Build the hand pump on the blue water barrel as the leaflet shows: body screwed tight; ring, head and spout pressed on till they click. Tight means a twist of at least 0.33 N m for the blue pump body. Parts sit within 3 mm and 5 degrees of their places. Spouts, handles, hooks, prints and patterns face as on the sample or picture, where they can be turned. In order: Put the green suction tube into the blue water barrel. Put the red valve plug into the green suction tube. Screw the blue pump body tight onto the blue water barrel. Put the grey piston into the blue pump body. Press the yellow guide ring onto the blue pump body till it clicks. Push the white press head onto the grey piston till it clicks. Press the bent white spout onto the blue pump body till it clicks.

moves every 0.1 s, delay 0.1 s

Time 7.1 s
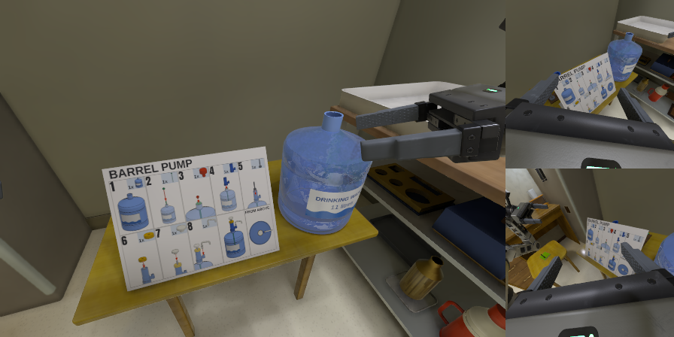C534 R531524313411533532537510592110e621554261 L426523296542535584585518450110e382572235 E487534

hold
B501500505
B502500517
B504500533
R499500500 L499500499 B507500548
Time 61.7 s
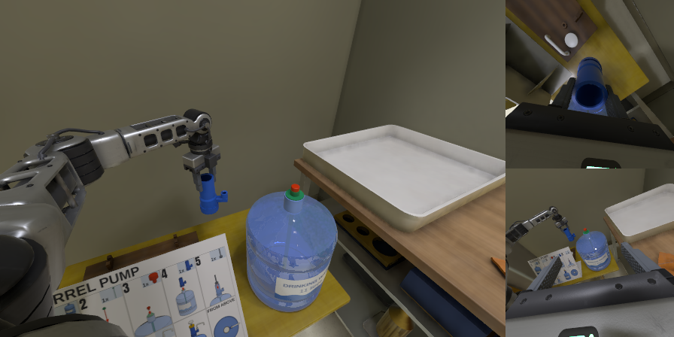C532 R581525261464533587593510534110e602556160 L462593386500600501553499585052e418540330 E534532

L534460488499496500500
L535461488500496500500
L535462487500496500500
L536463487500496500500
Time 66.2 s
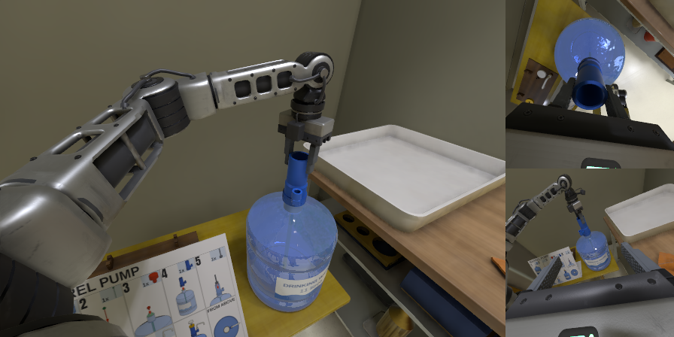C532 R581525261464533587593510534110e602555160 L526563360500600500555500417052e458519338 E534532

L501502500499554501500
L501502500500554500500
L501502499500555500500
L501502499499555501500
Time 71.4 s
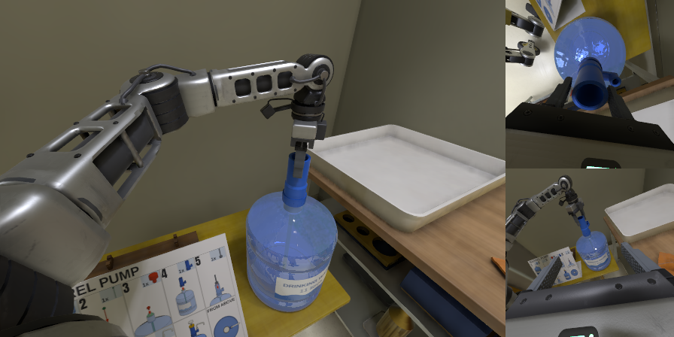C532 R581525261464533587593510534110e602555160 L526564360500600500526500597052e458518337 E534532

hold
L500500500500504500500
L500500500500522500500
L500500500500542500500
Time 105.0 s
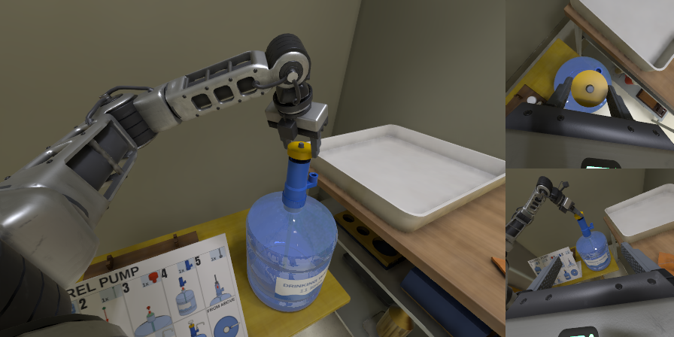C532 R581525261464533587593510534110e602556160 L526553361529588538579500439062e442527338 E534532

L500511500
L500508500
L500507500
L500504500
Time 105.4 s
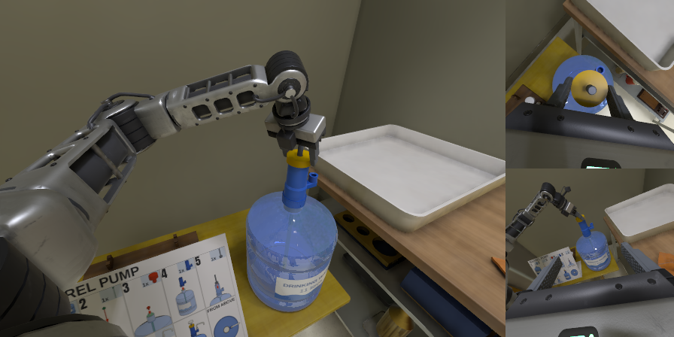C532 R581525261464533587593510534110e602556160 L526557361529588538579500439062e441529338 E534532

hold
L500501500500500501500
hold
hold
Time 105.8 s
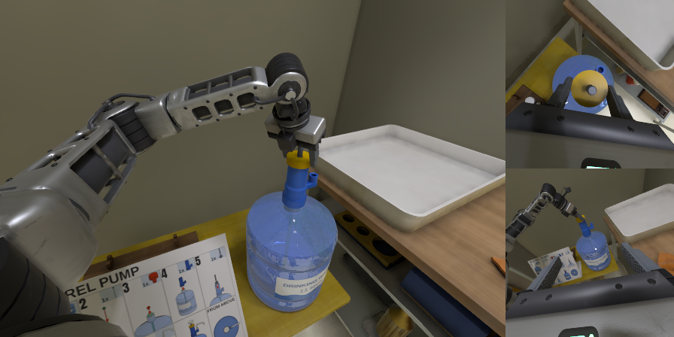C532 R581525261464533587593510534110e602556160 L526557361528588538579500439062e441529338 E534532

L500506500499500501500
L500511500498500501500
L500516500497500502500
L500522500496500504500
L500527500
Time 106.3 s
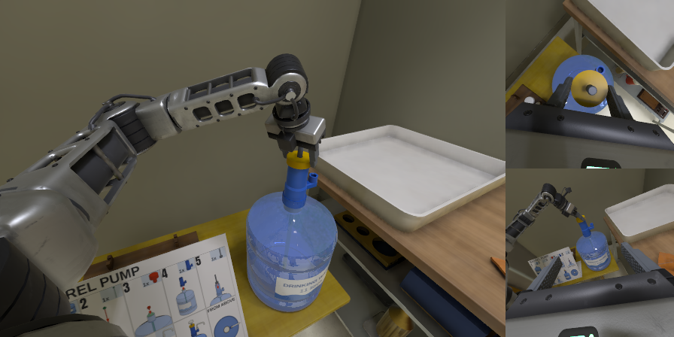C532 R581525261464533587593510534110e602556161 L526558362529588537579500439062e442529338 E534532

L499531500495500504500
L499531500
L500530500494500504492
hold
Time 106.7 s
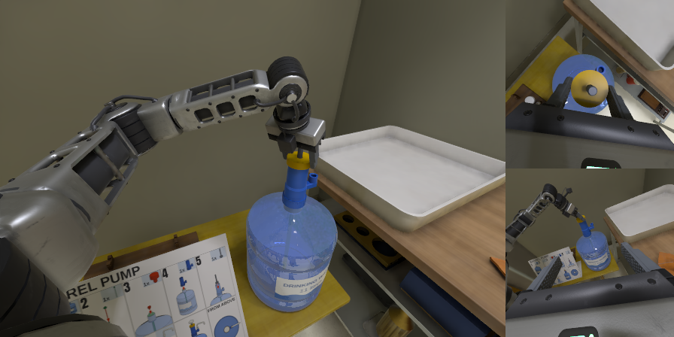C532 R581525261464533587593510535110e602556161 L526558362528588537580500439062e442530339 E534532

hold
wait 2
L500521500497500503500
L500513500498500502500
L500506500499500501500
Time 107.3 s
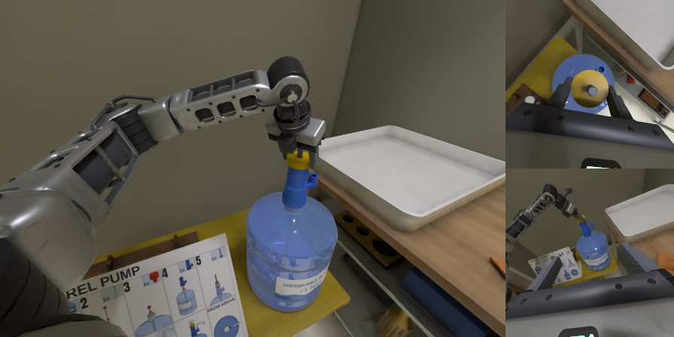C532 R581525261464533587593510534110e602556160 L526558362528589537580500440061e442530338 E534532

L500499500501500500500
L500498500
hold
hold
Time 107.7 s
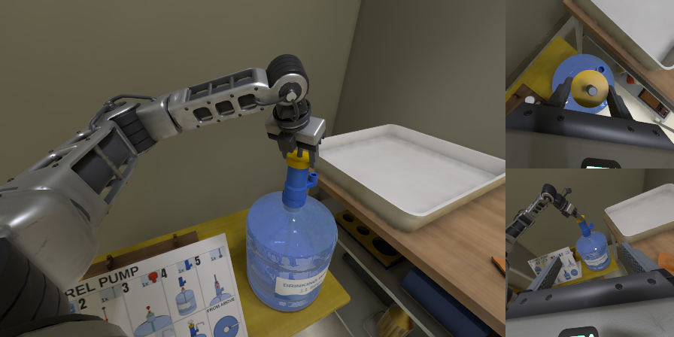C532 R581525261464533587593510534110e602555160 L526558361528588537580500439061e441529338 E534532

hold
L500498500501500499515
hold
hold
L500501500500500501500
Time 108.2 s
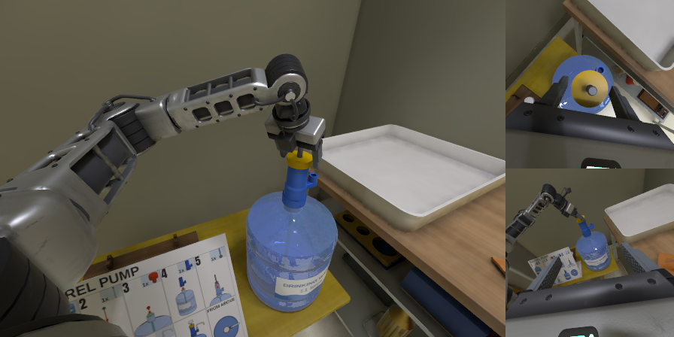C532 R581525261464533587593510534110e602555160 L526557361529588538580500439076e441529338 E534532

L500500500
L500493500
L499488498
L491489488
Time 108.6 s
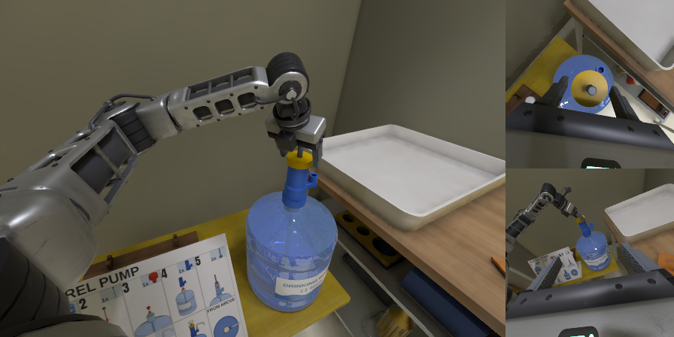C532 R581525261464533587593510534110e602555160 L526555361528588538580500439076e442528338 E534532

L482496479500499500500
L471510479500497500500
L463525483499495501497
L460532490498493501500
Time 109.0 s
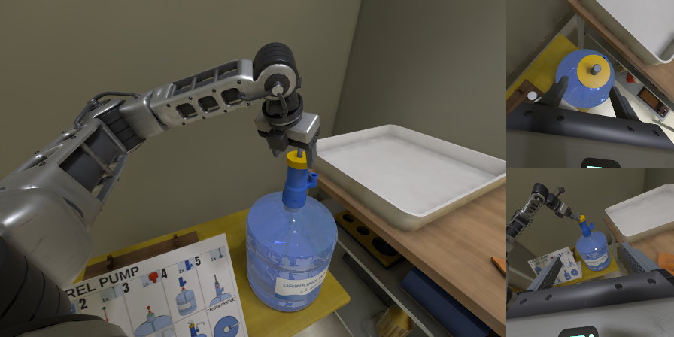C532 R581525261464533587593511535110e602556160 L516557353527588539581501442076e430530335 E534532

L460534497498492501500
L460535503499492501500
L460536507499492501500
L461536509499492501500
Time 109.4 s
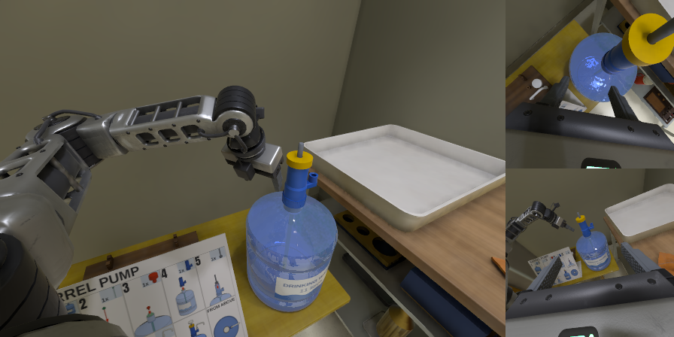C532 R581525261464533587593511535110e602556160 L499572352521589540588501452073e414535327 E534532

L462536511499492500500
L463536512498492500500
L464537513498492501497
L465538513498493501500
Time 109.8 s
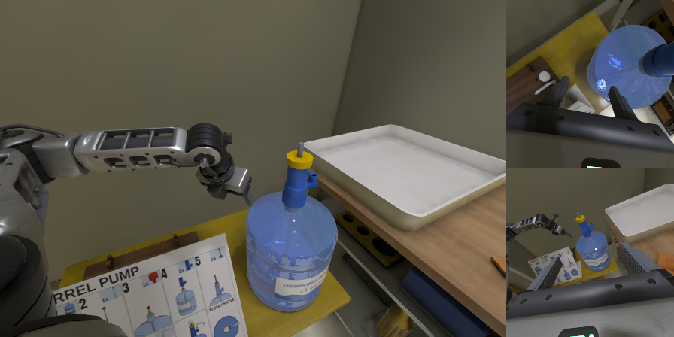C532 R581525261464533587593510534110e602556160 L482588357516590540593500463073e402536318 E534532

L466540512497493501500
L467541512497494501500
L469541512496495501500
L470541511496496502500
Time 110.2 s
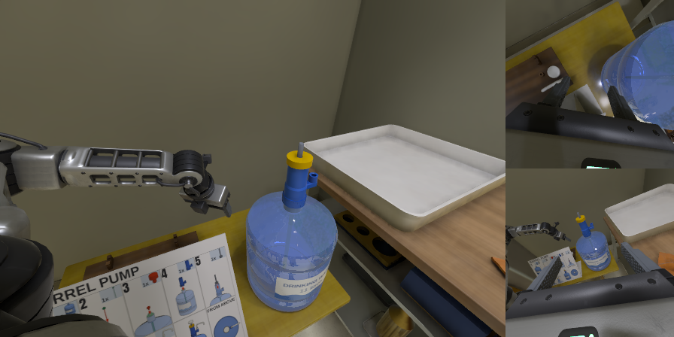C532 R581525261464533587593510534110e602556160 L467606363511592538596500472070e398536313 E534532

L471542510496496502500
L472543510495496501500
L473544510495497501497
L474545510495498501500e510510509
